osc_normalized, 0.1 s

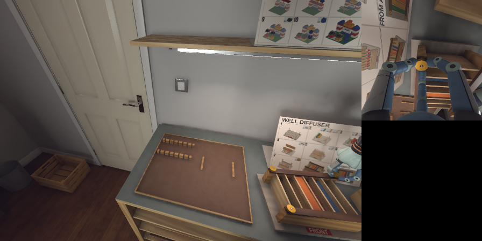R 575 -367 990, -1 0 -100, -95 31 1, 22, tips 0 -20 146, 17 10 146, -14 10 146. Base. Camera 54 229 1574, 78 18 -60, 22 -98 0

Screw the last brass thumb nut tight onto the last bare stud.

[0.000, 0.000, 0.006, -0.001, 0.001, 0.052, 0.89, 0.000, -0.037, 0.012, 0.031, 0.013, 0.012, -0.019, 0.025, 0.012, 0.000, 0.000, 0.000]
